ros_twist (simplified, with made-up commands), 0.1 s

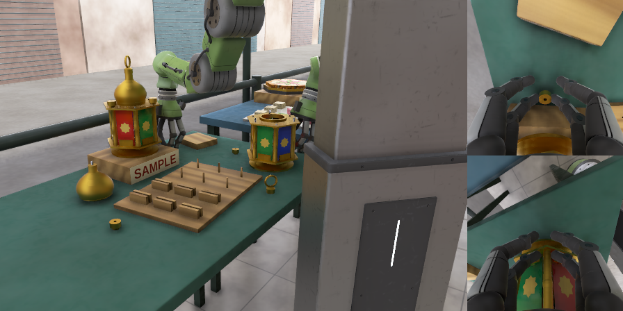R 392 -18 42, -13 35 -93, -93 -37 0, 17, tips 19 -17 147, 18 17 147, -18 17 146, -18 -15 146. L 526 373 27, -9 7 -99, -67 -74 1, 34, tips 19 25 146, 18 -25 147, -18 -16 150, -18 17 150. Base. Camera -697 400 422, 92 -19 -34, -20 -98 0

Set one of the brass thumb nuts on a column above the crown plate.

right_twist: {linear: {x: 0.000, y: 0.002, z: 0.010}, angular: {x: 0.00, y: 0.00, z: 0.00}}
right_gripper: {position: 0.017}
right_thumb: {thumb_x: 0.000, thumb_y: 0.000, thumb_z: 0.000}
right_index: {index_x: 0.000, index_y: 0.000, index_z: 0.000}
right_middle: {middle_x: 0.000, middle_y: -0.009, middle_z: 0.008}
right_ring: {ring_x: 0.000, ring_y: -0.009, ring_z: 0.004}
left_twist: {linear: {x: 0.013, y: -0.071, z: 0.172}, angular: {x: 0.00, y: 0.00, z: 0.00}}
left_gripper: {position: 0.034}
left_thumb: {thumb_x: 0.000, thumb_y: 0.000, thumb_z: 0.000}
left_index: {index_x: 0.000, index_y: 0.000, index_z: 0.000}
left_middle: {middle_x: 0.000, middle_y: 0.000, middle_z: 0.000}
left_ring: {ring_x: 0.000, ring_y: 0.000, ring_z: 0.000}
cmd_vel: {linear: {x: 0.000, y: 0.000}, angular: {z: 0.00}}
